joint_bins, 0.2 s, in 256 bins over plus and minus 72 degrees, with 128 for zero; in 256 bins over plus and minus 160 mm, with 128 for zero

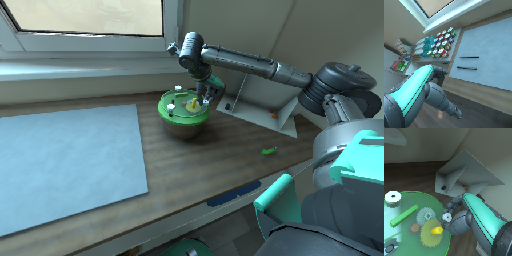R joints 108 67 -92 112 60 -115 120, 491 -374 154, 1 -4 -100, 13 -99 4, 18, tips 15 31 124, 24 61 124, 6 67 126, -10 43 56, -22 41 51. L joints 12 54 38 135 49 -115 38, 389 429 212, 0 0 -100, -86 -51 0, 96, tips 15 12 123, 21 -106 124, 4 -106 125, -13 -107 122, -28 -104 102. Torso joints 182. Base. Head -35 35. Camera 161 -50 449, 54 -47 -70, -56 -82 12

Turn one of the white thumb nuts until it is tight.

130 127 126 126 130 128 130 56 128 126 128 128 129 128 128 130 128 128 128 128 128 128 128 128 128 128 128 128 128 128 255 128 128 128 128 128 128 128 128 128 128 128 128 128 128 128 128 128 128 128 128 128
